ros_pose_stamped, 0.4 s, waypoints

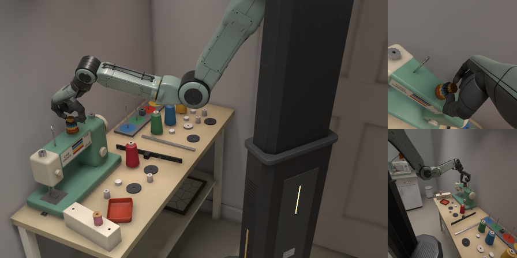R 489 483 273, 10 -14 -98, 80 59 0, 18, tips 22 31 128, 23 82 131, 8 52 89, -13 49 79. Base. Camera -918 764 1102, 74 -41 -54, -48 -88 0
pose: {position: {x: 0.4892, y: 0.4827, z: 0.2725}, orientation: {x: 0.449, y: 0.889, z: -0.041, w: 0.078}}
gripper: {position: 0.0175}
thumb: {thumb_x: 0.0224, thumb_y: 0.0308, thumb_z: 0.1284}
index: {index_x: 0.0227, index_y: 0.0823, index_z: 0.1306}
middle: {middle_x: 0.0079, middle_y: 0.0525, middle_z: 0.0894}
ring: {ring_x: -0.0133, ring_y: 0.0485, ring_z: 0.0794}
base: {forward: 0.0000, left: 0.0000, turn_left: 0.000}

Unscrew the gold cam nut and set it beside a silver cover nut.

pose: {position: {x: 0.4999, y: 0.4896, z: 0.2721}, orientation: {x: 0.450, y: 0.889, z: -0.040, w: 0.077}}
gripper: {position: 0.0177}
thumb: {thumb_x: 0.0224, thumb_y: 0.0307, thumb_z: 0.1284}
index: {index_x: 0.0226, index_y: 0.0821, index_z: 0.1306}
middle: {middle_x: 0.0079, middle_y: 0.0525, middle_z: 0.0895}
ring: {ring_x: -0.0134, ring_y: 0.0483, ring_z: 0.0787}
base: {forward: 0.0001, left: 0.0000, turn_left: 0.000}
